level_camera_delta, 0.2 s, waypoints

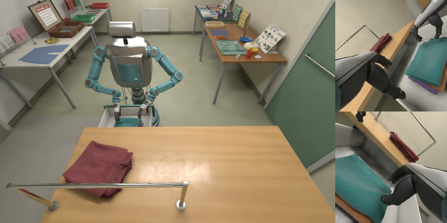R -448 1036 926, 1 97 -23, 4 -23 -97, 50, tips 15 14 124, 21 79 125, 4 80 125. L -216 976 908, -15 97 -21, 55 26 79, 88, tips 15 5 124, 21 -99 126, 4 -98 126. Base. Camera 1793, 0 72 70, 100 1 0

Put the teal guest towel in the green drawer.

R498500487503501500496t500503500i500498500m500498500 L500500500500500500499t500500500i500500500m500500500 B500500500
